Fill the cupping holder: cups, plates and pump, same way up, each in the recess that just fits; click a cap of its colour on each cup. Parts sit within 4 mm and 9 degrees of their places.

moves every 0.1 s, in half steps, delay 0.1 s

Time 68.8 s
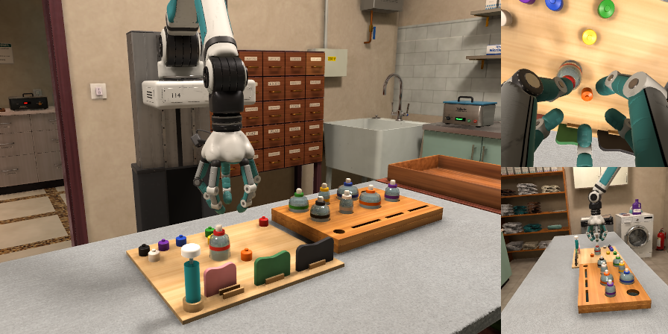C513 R487566448500600500599500486051t500466646i532490647m519527646r481527646l468489646e466429514

R489514494
hold
R500498503
hold
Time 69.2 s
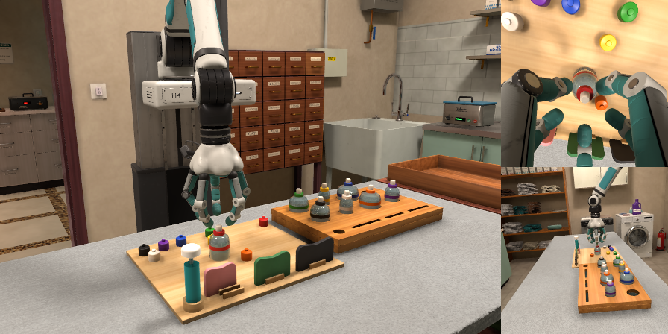C513 R483571446500600500599500487051t500466646i532490647m519527646r481527646l468489646e464432511

hold
hold
R500498503
hold
hold
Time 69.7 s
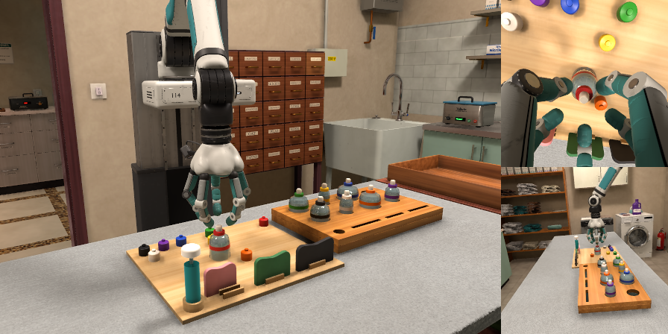C513 R484571446500600500599500486051t500466646i532490647m519527646r481527646l468489646e464432511

hold
R499534501
R499566501
R497566503
R497546500
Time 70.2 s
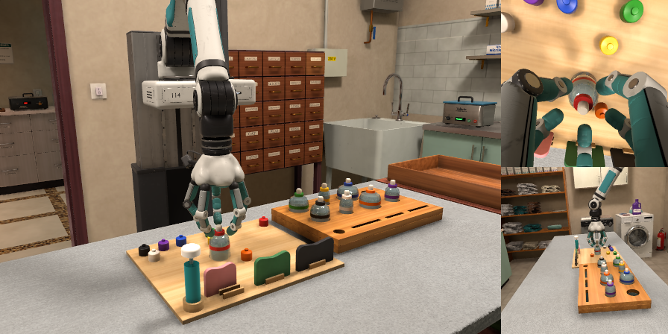C513 R484578446500600500599500486051t500466646i532490647m519527646r481527646l468489646e465437509

R497524503
hold
hold
hold
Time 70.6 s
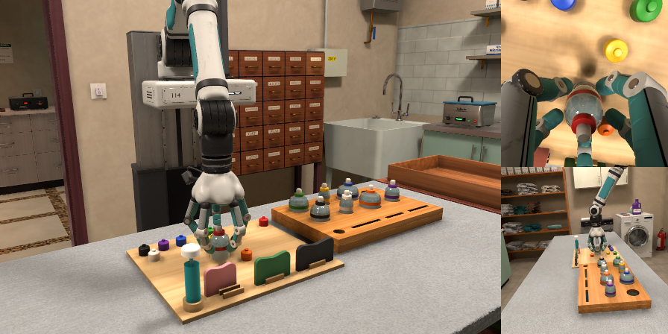C513 R483585446500600500599500486051t500466646i532490647m519527646r481527646l468489646e466441506

Rt500501500i498500500m499499500r501499500l501501500
Rt500505500i495501500m497496500r503496500l504502500
Rt500508500m495493500r505493500l508503500
Rt500509500i495502500m497496500r502496500l506502500
Rt500504500i495502500m497496500r503496500l505501500
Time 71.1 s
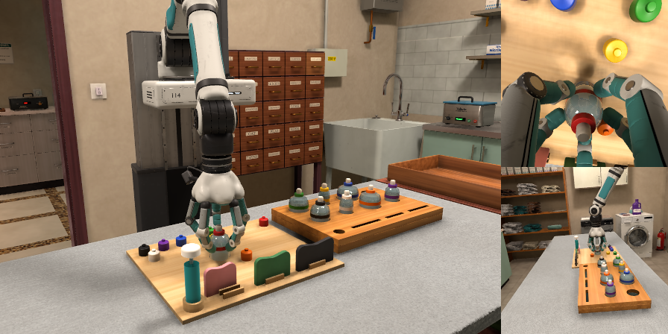C513 R483585446500600500599500486041t500471646i528491647m517523647r483523647l472491647e466441506

Rt500499500i495502500m500500499r499500500l500499500
Rt500506498i493502497m495492497r505493497l508502497
Rt500512495i486504493m490486493r509486493l515505493
R499496501i486504492r510486492l516506492
R499478501t500511495m491487493
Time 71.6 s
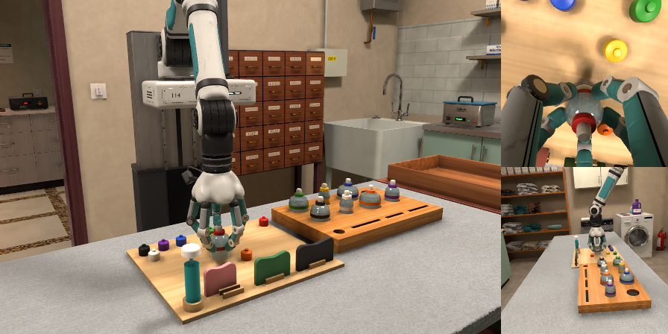C513 R483585446500600500599500486038t500473647i525492647m516522647r484522647l474491647e466441506

R499456501
R500426503
R507408507
R528414526
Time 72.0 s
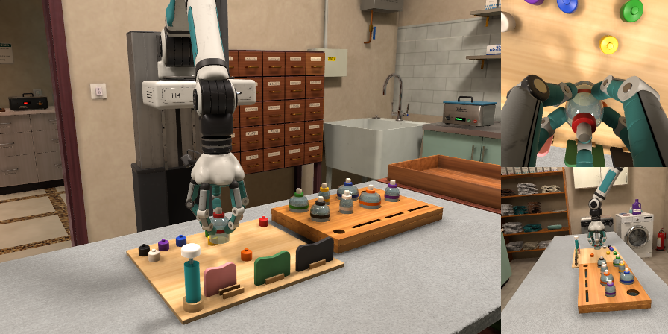C513 R484576446500600500599500486037t500473647i525492646m516521647r484522646l474492646e465435510

R550434546t500512494i485505493m489486492r510486492l517506492
R567460560t500511495i487504494m491488493r509487493l514505493
R574482567
R576496569
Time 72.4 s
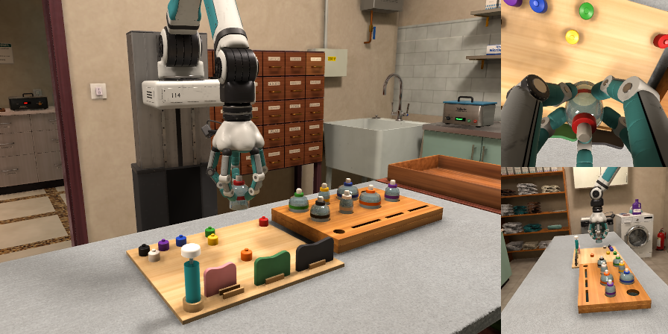C513 R496561457500600499599500486037t500473646i525492646m516521647r484522646l474492646e468423520

R576498569
R576498571m490488493
R576498571i486505493m490487492r509486492l515506493
R574498570i487504494m490488493r509487493l514505493
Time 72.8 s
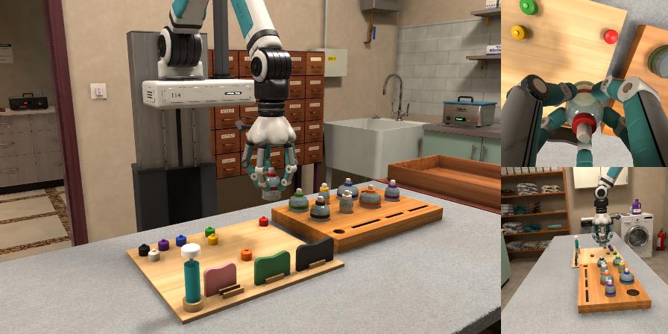C513 R513561472500600499599500486037t500473646i525492646m515521647r484522646l474492646e477420527

R574498570
R576498569
R576498569
R574498570i486504493m490487492r509486492l515506493
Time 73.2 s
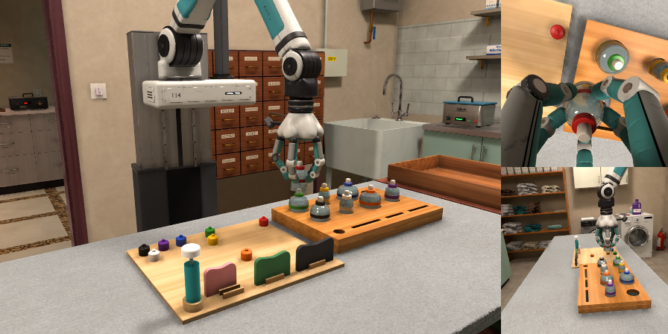C513 R529561486500600499599500486037t500473646i525492646m515522646r484522646l474492646e486419535

R574498570i487504494m491488493r509487493l514505493
R574498570i486504493m490487492l515506493
R576498569i487504494m491488493l514505493
R576498569
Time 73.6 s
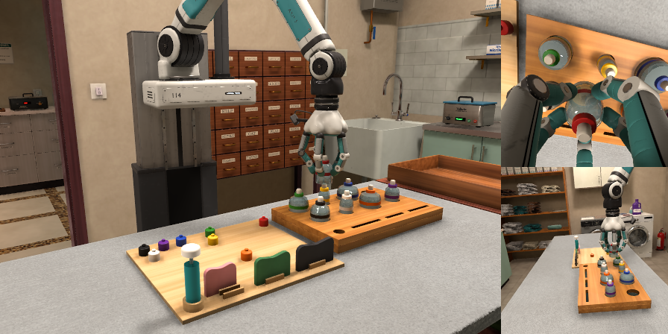C513 R548561503500600499599500486037t500473646i525492646m515521646r484522646l474492646e494420543

R576498569
R573498569
R573498569
R576502569
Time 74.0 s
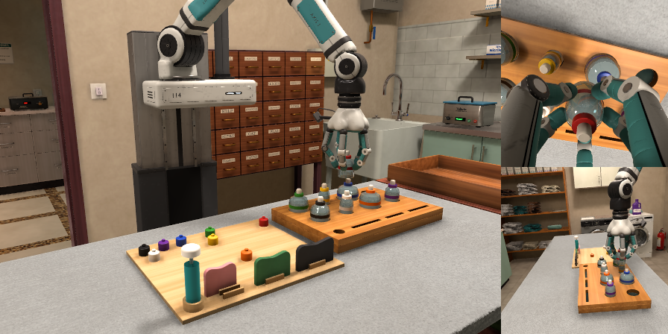C513 R563561517499600500599501486037t500473646i525492646m515522646r484522646l474492646e503423550

R573510569
R567528563
R557546553
R535556533t500512495i486504493m490487492r509486492l515506493
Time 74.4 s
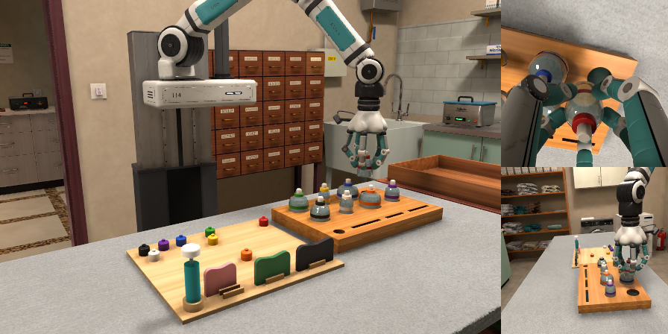C513 R581566533499600500599501486037t500473646i525492646m515522646r484522646l474492646e512430557

R513554513t500513494i484505492m488485491r511484491l517507492
R499532504t500515493i482505491m487484490r512483490l519507490
R496508501t500511495i487504494m490488493r509487493l514506493
hold
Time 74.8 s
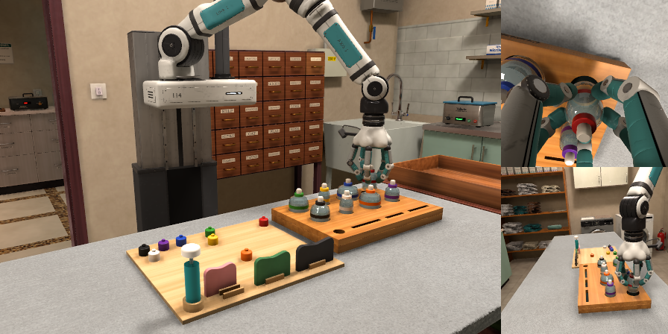C513 R585575536500600500599500486037t500473646i525492646m515521646r484522646l474492646e518438558

hold
R497498500
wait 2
R496496499
hold
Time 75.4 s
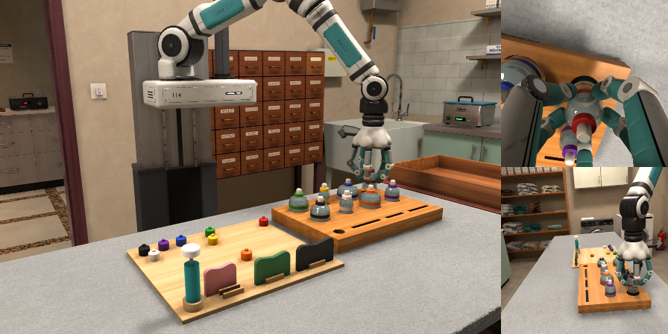C513 R585575536500600500599500486037t500473646i525492646m515522646r484522646l474492646e518438558

hold
hold
R497508503
R497518503
R496518501
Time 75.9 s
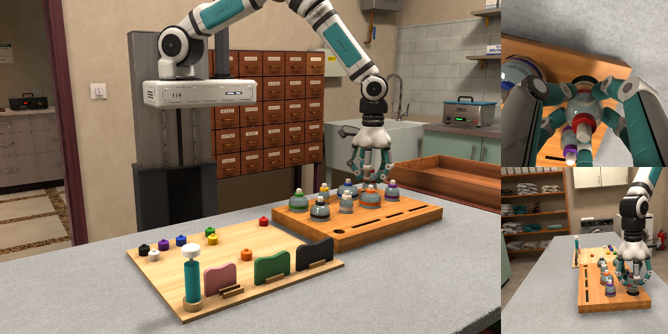C513 R585576536500600500599500486037t500473646i525492646m515522646r484522646l474492646e518439558

R497516500
R497516500
R499516501
R499510501
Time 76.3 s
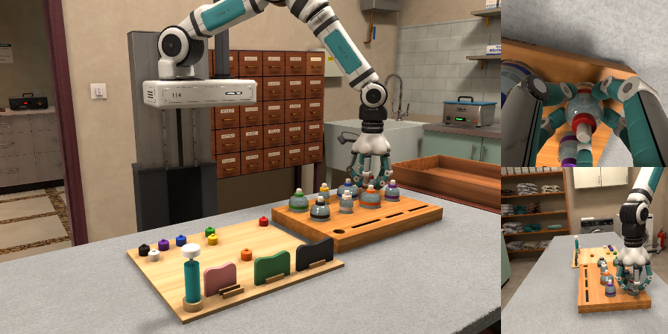C513 R585581536500600500599500486037t500473646i525492646m515522646r484522646l474492646e519442557

R496502501
Ri486504493m490487492r509486492l515506493
Ri487504494m490488493r509487493l514505494
Rt500508497i490503496m493491495r507490495l511504496
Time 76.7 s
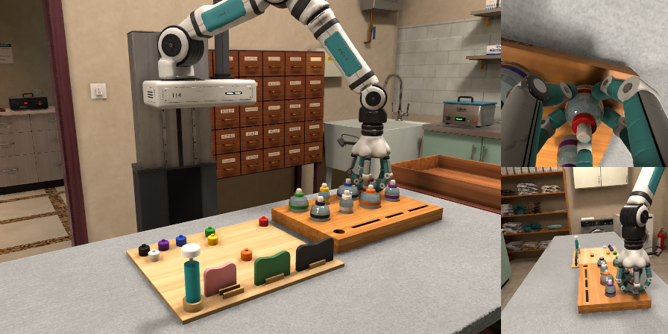C513 R585582536500600500599500486039t500473647i526492647m516522647r484523647l474492647e520443557

Rt500503499i497501499m497497499r502497499l504501499
Rt500499500i501500500m500501500r500501500l500500499
Rl499500500
Rt500499500m500500499r499500500
Ri501500500m500501500r499500500l499500500
Rt500497500i503499500m502502500r498502500l497499500
Rt500494500i506498500m504505500r497505500l494498500
Ri505498500l496498500
Rt500497500i503499500m502503500r498502500l498499500
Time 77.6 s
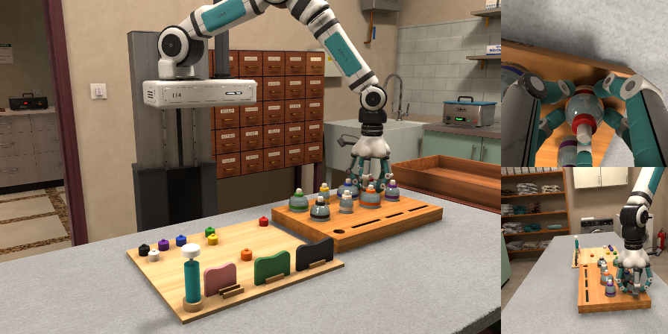C513 R584582536500600500599500486044t500470647i528491647m517524647r482524647l471491647e520443557

Rm501501500
hold
hold
R499470501
R499444501
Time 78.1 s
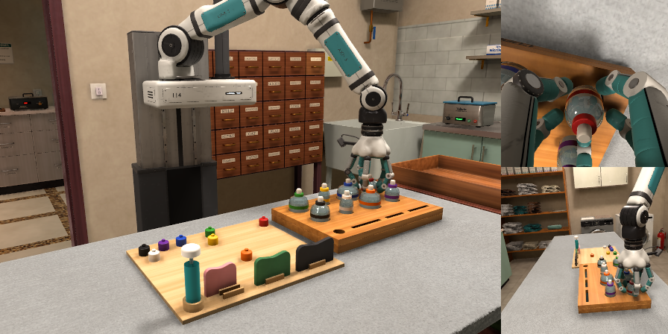C513 R584582536500600500599500486052t500466647i532490647m520528647r480527647l468490647e520443557

R497434500
R496440501
R497462500
hold
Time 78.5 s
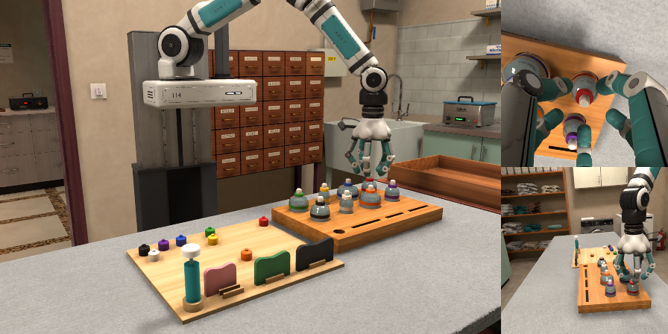C513 R585569536500600500599500486052t500466647i532490647m520528647r480527647l468490647e516434559

hold
hold
Ri501500500r500501500l499500500
Rt500492502i511496503m505506502r496507502l489496503
Rt500474505i537488504m515521505r485521505l463488504
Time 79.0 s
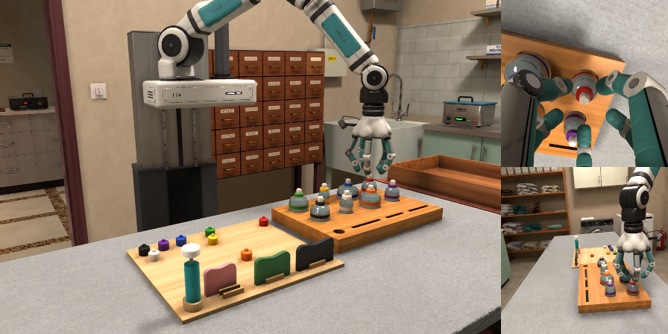C513 R585568536500600500599500486052t500466647i532490647m520528647r480527647l468490647e515434559

Rt500456503i561480495m525534503r477532503l439480495
Rt500455498i566479482m525535499r472538498l434479482
Rt500471496i547485479m519526496r480528495l453485479
Rt500484495m511515495l476492484
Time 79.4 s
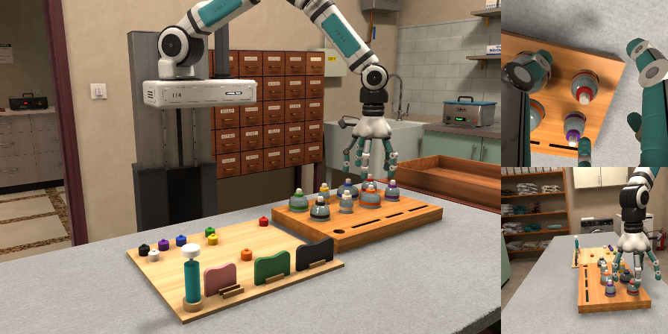C513 R585568536500600500599500486114t500433652i576475650m538552652r463551652l424475650e515434559

Ri510496491l491497492
Rl495498496
Rt500501500m500501500
R499484501t500511500m498497500r502497500
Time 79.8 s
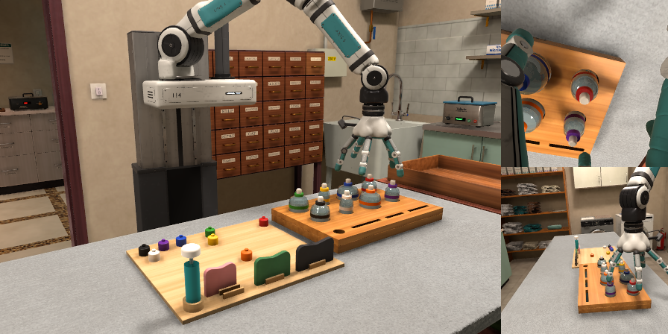C513 R585568536500600500599500486158t500410646i611464630m552572647r448572647l389464631e515434559

R499466501t500514500m496494500r504494500
R482458481500504500500t500512500m494492500r505492500
R455464451500510500500t500508500m494491500r506492500
R438476429500514500500t500505500m494491500r506492499
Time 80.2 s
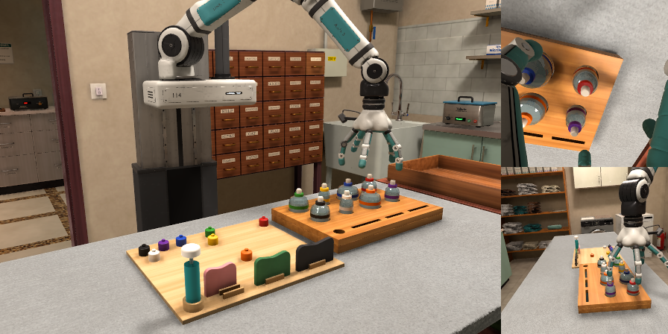C513 R583563534500600500599500485145t500423647i612463629m548566647r452567647l387463629e513430559

R433488420500514500500t500505500m493491500r506492500
R433496417500514500500t500504500m493491500r506492500
R433498420499516501500t500505500m493491500r506491500
R433498420499516501500t500506500m493491500r506491500
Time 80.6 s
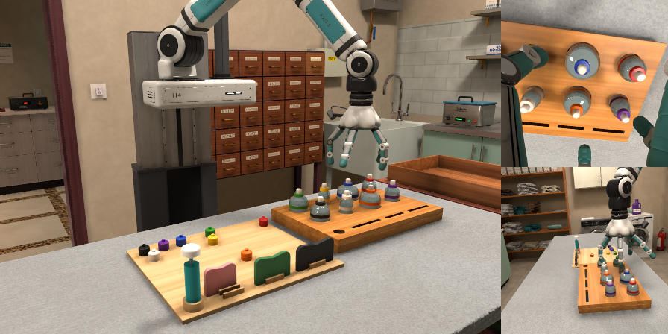C513 R570560517500600500597500475124t500429647i612463629m540556647r459557647l387463629e505425551

R431496419500514500500t500507500m493491500r506491500
R431496419500514500500t500508500m493491500r506491500
R433498420499516501500t500508500m493490500r507491500
R433500420499516501500t500508500m493490500r507491500
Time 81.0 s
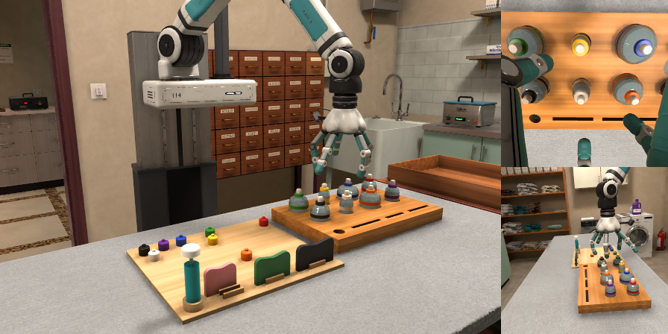C513 R557560501500600500594500465104t500436647i612463629m533546647r465548647l387463629e498424542

R433498420499516499500t500507500m493490500r507491500
R431498419499514499500t500508500m493490500r507490500
R433498417499514501500t500510500m493490500r507490500
R434498419499516501500t500511500m497495500r507490500
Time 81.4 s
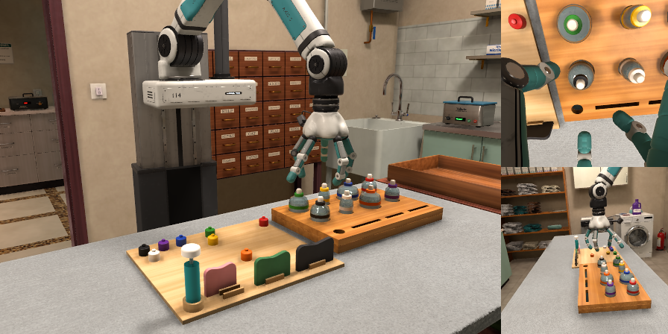C513 R541560480500600500588500453077t500447647i612463629m524534647r474536647l387463629e491424533

R433498420500516500500t500511500m497495500r504495500
R431498422500514500500t500511500r503496500
R433496420499514501500t500511500
R433498420499516501500t500503499i500501501m497497499r503496499l501500501
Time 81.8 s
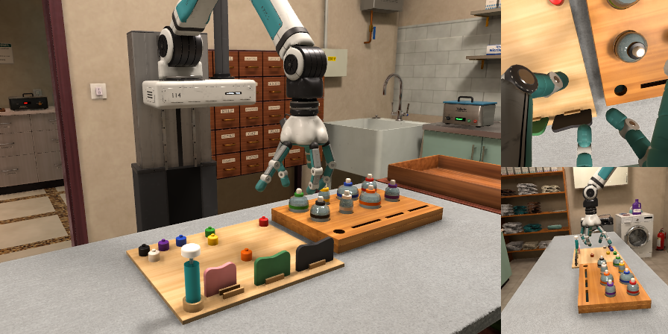C513 R526560462500600500582500443056t500460647i612463629m520527647r480528647l387463629e484428524

R431498419500516500500t500507497i498501502m495493497r505493497l504502504
R433498417499514499500t500503500i500501500m499500500r500500499l500501500
R433498420497514500500t500505499i499500501m499498499r501498499l501500500
R433498420499516501500t500507498i496501504m497496498r503496498l503501502
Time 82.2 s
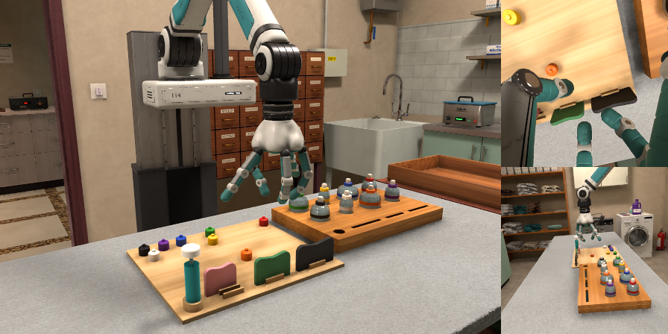C513 R512560444500600500575500434042t500468645i611464630m516522645r484523645l389464631e477433515

R433498420500516500500t500499501i501499499m502502501r499502501l498499498
R433502420500514500500
R433508420499514501500
R438526426499516501500i503499497r498502501
